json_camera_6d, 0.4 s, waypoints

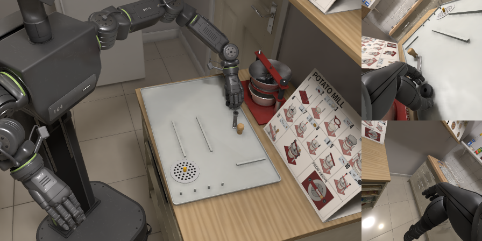R -256 190 792, -1 71 70, 84 39 -38, 81, tips 13 -10 103, 18 89 104, 3 90 105, -11 90 102, -24 88 86. L 201 -76 1484, 0 71 70, -26 -68 69, 41, tips 13 -13 104, 17 -66 105, 4 -66 105, -11 -67 103, -24 -68 92. Base. Camera 1012, 0 -71 -70
{"right": {"position": [-0.256, 0.190, 0.792], "rotation": [0.544, -0.587, 0.600, 0.839, 0.387, -0.383], "gripper": 0.081, "thumb": [0.013, -0.010, 0.103], "index": [0.018, 0.089, 0.104], "middle": [0.003, 0.090, 0.105], "ring": [-0.011, 0.090, 0.102], "little": [-0.024, 0.088, 0.086]}, "left": {"position": [0.201, -0.076, 1.484], "rotation": [-0.966, 0.177, -0.186, -0.257, -0.677, 0.690], "gripper": 0.041, "thumb": [0.013, -0.013, 0.104], "index": [0.017, -0.066, 0.105], "middle": [0.004, -0.066, 0.105], "ring": [-0.011, -0.067, 0.103], "little": [-0.024, -0.068, 0.092]}, "base": [0.000, 0.000, 0.000]}

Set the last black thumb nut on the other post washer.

{"right": {"position": [-0.257, 0.190, 0.792], "rotation": [0.544, -0.588, 0.599, 0.839, 0.387, -0.382], "gripper": 0.081, "thumb": [0.013, -0.010, 0.103], "index": [0.018, 0.089, 0.104], "middle": [0.003, 0.090, 0.105], "ring": [-0.011, 0.090, 0.102], "little": [-0.024, 0.088, 0.086]}, "left": {"position": [0.201, -0.073, 1.487], "rotation": [-0.966, 0.184, -0.182, -0.259, -0.683, 0.683], "gripper": 0.035, "thumb": [0.013, -0.018, 0.104], "index": [0.017, -0.061, 0.105], "middle": [0.004, -0.061, 0.105], "ring": [-0.011, -0.061, 0.103], "little": [-0.024, -0.064, 0.092]}, "base": [0.000, 0.000, 0.000]}
